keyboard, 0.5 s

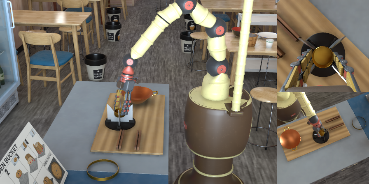R -99 955 1846, -20 96 -18, -68 -1 73, 58. Camera 1052, 0 42 91, 100 0 0

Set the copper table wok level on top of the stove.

> z13
